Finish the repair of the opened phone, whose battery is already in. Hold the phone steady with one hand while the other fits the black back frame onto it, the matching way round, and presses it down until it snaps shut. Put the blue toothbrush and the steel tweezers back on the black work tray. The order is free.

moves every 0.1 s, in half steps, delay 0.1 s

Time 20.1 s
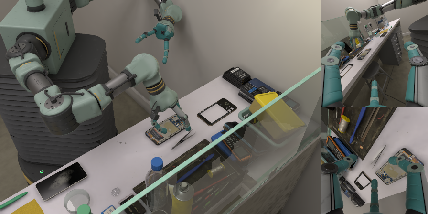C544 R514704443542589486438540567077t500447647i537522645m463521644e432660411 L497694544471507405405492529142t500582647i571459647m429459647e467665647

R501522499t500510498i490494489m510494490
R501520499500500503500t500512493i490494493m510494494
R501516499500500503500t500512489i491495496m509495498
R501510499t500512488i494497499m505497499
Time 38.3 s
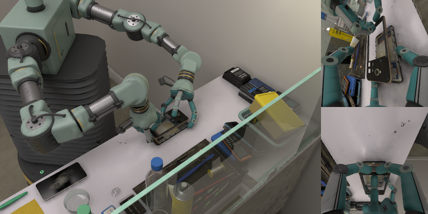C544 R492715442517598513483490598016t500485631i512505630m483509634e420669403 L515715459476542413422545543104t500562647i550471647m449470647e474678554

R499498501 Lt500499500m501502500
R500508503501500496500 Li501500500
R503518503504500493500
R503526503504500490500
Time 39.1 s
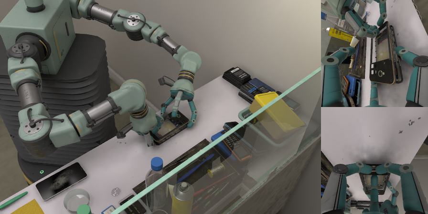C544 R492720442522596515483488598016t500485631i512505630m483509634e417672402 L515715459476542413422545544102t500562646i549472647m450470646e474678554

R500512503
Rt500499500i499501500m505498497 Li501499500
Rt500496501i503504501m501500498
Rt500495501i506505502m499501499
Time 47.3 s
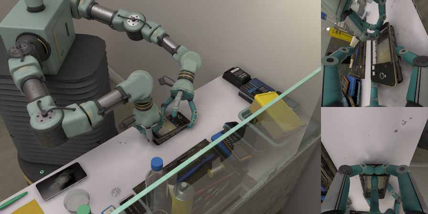C544 R492718443514599505486497599009t500492633i507504632m481511634e423667405 L515715459476542413422545544103t500562646i550471647m450470646e474678554

R499480499515494490500
hold
hold
hold
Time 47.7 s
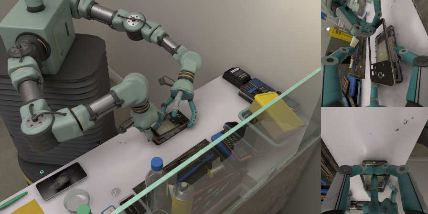C544 R493715442519597513482491598009t500492632i506504632m481511634e419668403 L515715459476542413422545544103t500562646i550471647m450470646e474678554

R499496501
hold
R499498501501500499500
R497508500505500491500
R496520499510500484500
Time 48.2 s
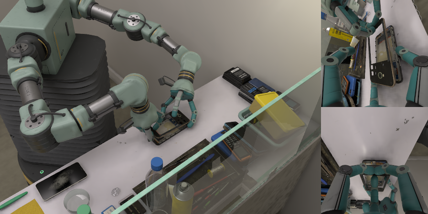C544 R493716442520597514482490598009t500492632i506504632m482511634e419668403 L515715459476542413422545544103t500562646i550471647m450470646e474678554

R494528497514500477500
R494532497515498476500
R496528499
R496524499
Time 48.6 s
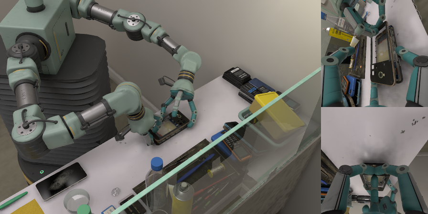C544 R492720442529594520480486597009t500492632i506504632m482511634e413672401 L515715459476542413422545544103t500562646i550471647m450470646e474678554

R496518502503500494500
R497514503t500501499
R499510501t500497499i501501499m503498497
R499504501t500490501i508505501m500500499
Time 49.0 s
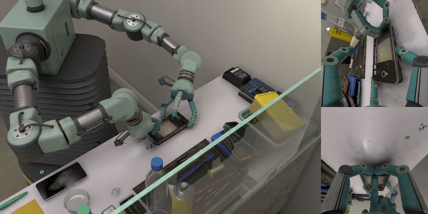C544 R492723442532592522480484597009t500491632i507503632m482510633e410674399 L515715459476542413422545544103t500562646i550471647m450470646e474678554

Rt500486502i513508501m498501499
Rt500488501i513508502
hold
Ri503502500
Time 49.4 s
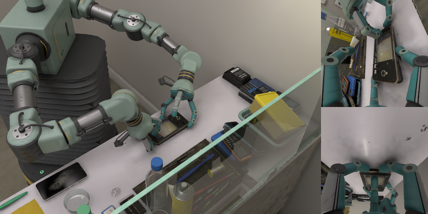C544 R492723442532592522480484597028t500478633i518510633m480511632e410674399 L515715459476542413422545544103t500562646i550471647m450470646e474678554

Ri502501500
R499496501
R500486503
R500478503497496500500t500496500i505503500m497502500
R502472504493486502500t500490502i511506504m489506504
R503472506486472503500t500487507i514508510m485509510
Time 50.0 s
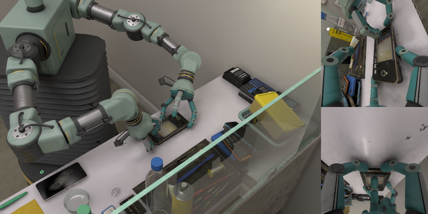C544 R492723442532592522480485597032t500476633i521512632m480512632e410674399 L515715459476542413422545544103t500562646i550471647m450470646e474678554

R504476507480462506500t500488508m488507509
R506478508478456506500
R507478510476454508500t500497503
R509480508476454508500t500498502
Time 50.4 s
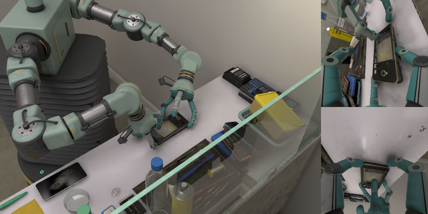C544 R493719442527594519465491593063t500462641i535520642m465520642e414672401 L515715459476542413422545544103t500562646i550471647m450470646e474678554

R509480511478452509500t500499500
R509482511478452509500
R510484512479452510500t500499500
R512486514482452510500
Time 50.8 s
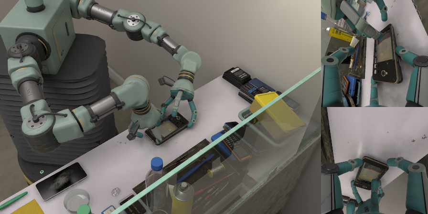C544 R494717443519597513443500582064t500460642i535520642m465520642e421668404 L515715459476542413422545544103t500562646i550471647m450470646e474678554

R513488515483452512500
R513490515483450512500
R514490514483450512500
R514492514485450513500
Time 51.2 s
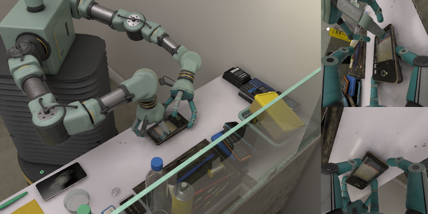C544 R496715445510599507423503563065t500459642i535520642m465520642e429663409 L515715459476542413422545544103t500562646i550471647m450470646e474678554

R514494514486450514500
R515496517488454513500
R519500521490464510500
R523504525
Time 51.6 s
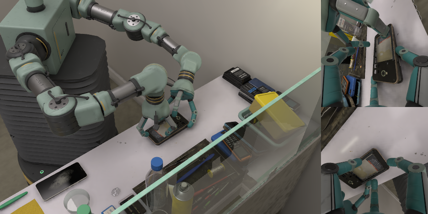C544 R498715447503600502410501544065t500459642i535520642m465520642e434660412 L515715459476542413422545544103t500562646i550471647m450470646e474678554

R520504519
hold
hold
hold
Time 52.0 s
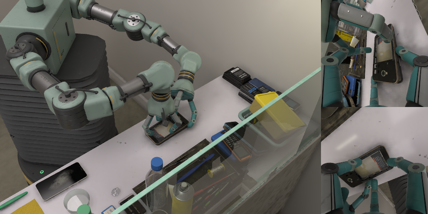C544 R501716449500600500407500535065t500459642i535520642m465520642e439659416 L515715459476542413422545544103t500562646i550471647m450470646e474678554

hold
R499506504
R499516504
R499520504
R500518503
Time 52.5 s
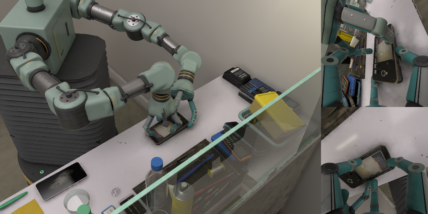C544 R501717450500600500407500536065t500459642i535520642m465520642e439660416 L515715459476542413422545544103t500562646i550471647m450470646e474678554

R500514503
R500514503
R499518501
R499526501
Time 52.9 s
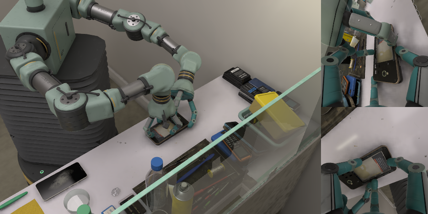C544 R502719450501600500407501536065t500460642i535520642m465521642e440661416 L515715459476542413422545544104t500562646i550471647m449469646e474678554

R497530503
R496534502t500500501m499499501
Rm499499502
R497532500
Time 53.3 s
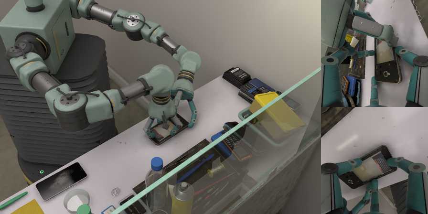C544 R502720450502600500407501536065t500460642i536520641m466521641e440662416 L514715459476542413422545544106t500562646i550471647m446468646e474678554

Rm498499502
Ri499500502
Rt500499501m498498502
Rm497498503
R496528502t500499502i499500503 Lt500501500m503502501
R494512500 L497496500m501501500
R494492500t500495505i502502507m494499507 L497492500m499500500
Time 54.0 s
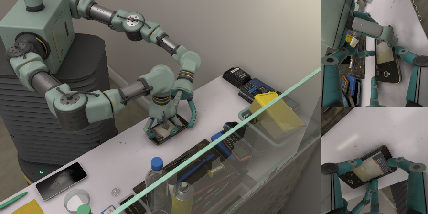C544 R502720450501600500407501536065t500460642i536520641m466521642e440662416 L514715459476542413422545544106t500561646i550471647m445468646e474678553

R489466500497500497500t500485505i511507507m484504507 L499490501t500503500i502499500m498499500
R483438500496500490500t500474504i522514505m474511505 L499484504t500501500i501499500m499500500
R472418501492500476500t500478501i528517501m469515501 L499472516t500502500i503498500m498499500
R462402502491500466500t500490499i514508498m485510498 L502456530501500499500t500506500i508496500m495497500
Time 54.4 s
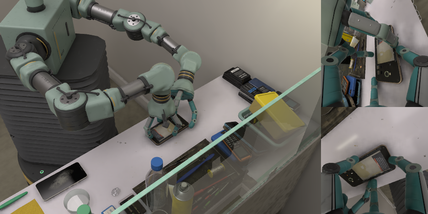C544 R501717450501600499406501535089t500446648i544526649m454524649e439660416 L515715459476542413422545544110t500564646i551470647m444467646e474677554

R449406504486500459500t500500499i502501498m499503498 L504438545511500497500t500510500i512493500m491495500
R442414503486500456500i496497498m507499498 L510426556524500492500m494497500
R438422501486500456500 L510420562538500489500t500504500
R436426500488500458500 L511418563545500488500
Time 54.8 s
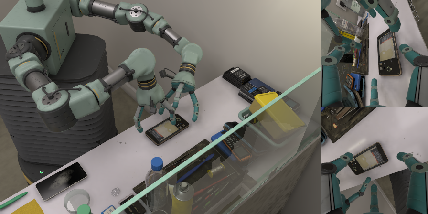C544 R496704450520598494409521535113t500437647i556533647m442532647e430655410 L516708464476546414423544545129t500573646i561464647m437463646e477669560

R443432501488500461500m501500500 L511418563549500486500
R455442501489500468500 L511420563549500486500
R470458502494500478500 L511426558545500488500
R484476502495500487500 L508436552538500489500
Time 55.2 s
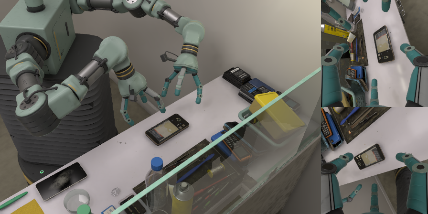C544 R488693449540591488415542533110t500437647i555532646m445532647e419654405 L519697473480566428425538555131t500573647i563463647m437463646e475654560

L504454537527500492500
hold
hold
R497496503
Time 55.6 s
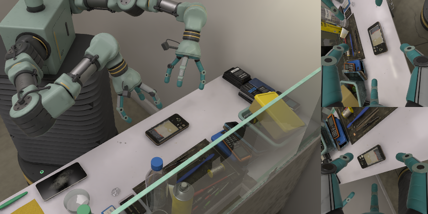C544 R486691449545588486418547532110t500437647i555532646m445532647e417653404 L521689479483578440427531561131t500573647i563463647m437463646e471651553

hold
hold
hold
hold
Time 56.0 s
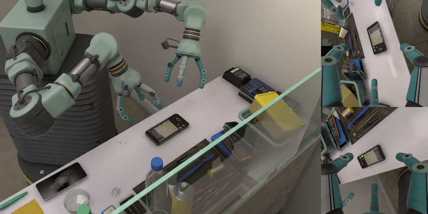C544 R486691449545588486418547532110t500437647i555532646m445532647e417653404 L521689479483579441427531561131t500573647i563463647m437463646e471651552

hold
hold
hold
hold
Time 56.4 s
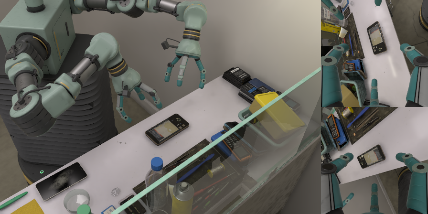C544 R486691449545588486418547532110t500437647i555532646m445532647e417653404 L521689479483579441427531561131t500573647i563463647m437463646e471651552

hold
hold
hold
hold
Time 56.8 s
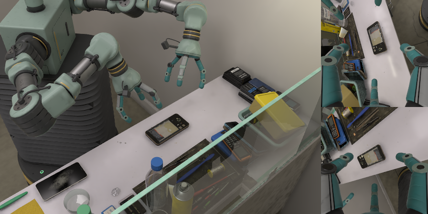C544 R486691449545588486418547532110t500437647i555532646m445532647e417653404 L521689479483579441427531561131t500573647i563463647m437463646e471651552

done
